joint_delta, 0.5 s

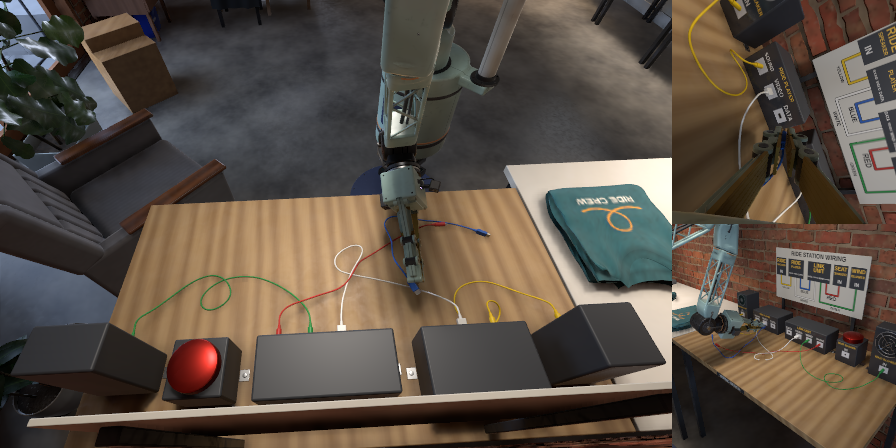R joints -29 61 143 -19 -93 -70, 624 455 98, 62 71 -33, 55 -9 83, 8. Torso joints 154. Camera 982 574 770, -40 -42 -82, -71 70 -1

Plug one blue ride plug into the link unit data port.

R409558418812416369492
